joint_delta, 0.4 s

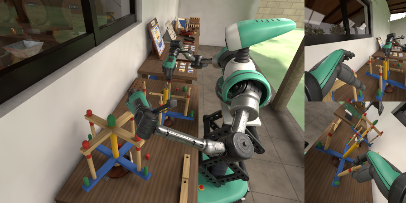R joints 62 43 -36 118 89 -89 -13, 417 -78 252, 0 2 -100, 24 97 2, 10, tips 15 34 124, 24 59 125, 6 58 125, -10 43 56, -22 42 51. L joints 36 71 -1 77 141 -84 -33, 467 385 356, -1 -76 -65, -68 48 -55, 96, tips 15 12 123, 21 -105 124, 4 -107 126, -13 -107 122, -27 -101 104. Torso joints 249. Base. Camera 317 978 774, 17 -81 -56, -98 -22 2

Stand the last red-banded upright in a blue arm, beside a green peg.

R489503494500494505489490t499505498i499497499m500498499r500500500l501500501 Lt500500500i500500500m500500500r500500500l499496498 B500500500
